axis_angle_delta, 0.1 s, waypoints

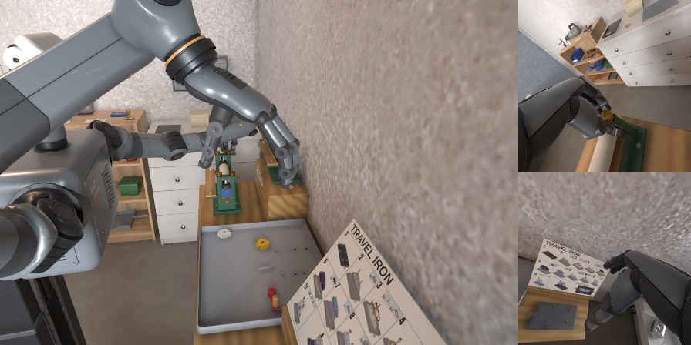R 414 -331 589, 0 0 -100, 91 -42 0, 96, tips 17 -13 122, 29 106 123, 6 107 125, -18 107 121. L 519 685 196, 0 0 -100, 63 -77 0, 16, tips 16 -30 123, 25 -63 125, 6 -62 124, -13 -40 64. Base. Camera 340 -730 775, 20 88 -44, 97 -22 1

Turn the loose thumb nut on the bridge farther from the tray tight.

right position: -0.1 0.1 0.0; thumb: 0.0 0.0 0.0; ring: 0.0 0.0 0.0
left position: 0.0 0.1 0.0; rotation: -0.01 -0.01 -1.00 3.7; gripper: 0.2; thumb: 0.5 -3.0 -1.2; index: -0.1 1.8 -0.6; middle: 0.0 1.2 -0.5; ring: 0.0 0.0 -0.2
base: 0.0 0.0 0.0
